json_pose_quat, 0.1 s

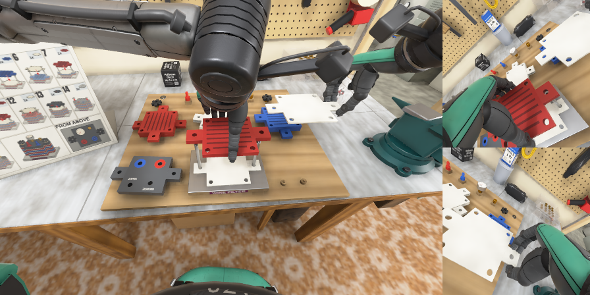R 457 -236 165, 2 6 -100, 99 13 3, 27, tips 15 24 124, 23 67 125, 7 66 125, -10 43 56, -22 41 51. L 365 2 151, 0 0 -100, -99 -11 0, 96, tips 15 12 123, 21 -105 124, 4 -105 126, -13 -104 121, -28 -100 105. Base. Head 3 44. Camera 117 4 387, 66 4 -75, 5 -100 0
{"right": {"position": [0.457, -0.236, 0.165], "rotation": [0.013, -0.660, -0.750, -0.030], "gripper": 0.027, "thumb": [0.015, 0.024, 0.124], "index": [0.023, 0.067, 0.125], "middle": [0.007, 0.066, 0.125], "ring": [-0.010, 0.043, 0.056], "little": [-0.022, 0.041, 0.051]}, "left": {"position": [0.365, 0.002, 0.151], "rotation": [0.000, -0.745, 0.667, 0.001], "gripper": 0.096, "thumb": [0.015, 0.012, 0.123], "index": [0.021, -0.105, 0.124], "middle": [0.004, -0.105, 0.126], "ring": [-0.013, -0.104, 0.121], "little": [-0.028, -0.100, 0.105]}, "base": [0.000, 0.000, 0.000], "head": [0.054, 0.766]}

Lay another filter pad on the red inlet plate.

{"right": {"gripper": 0.012, "thumb": [0.016, 0.038, 0.121], "index": [0.023, 0.061, 0.124], "middle": [0.006, 0.059, 0.123], "ring": [-0.010, 0.043, 0.055], "little": [-0.021, 0.041, 0.051]}, "left": {"position": [0.365, 0.003, 0.144], "gripper": 0.087, "thumb": [0.015, 0.003, 0.126], "index": [0.020, -0.102, 0.126], "middle": [0.004, -0.101, 0.126], "ring": [-0.013, -0.102, 0.122]}, "head": [0.053, 0.764]}
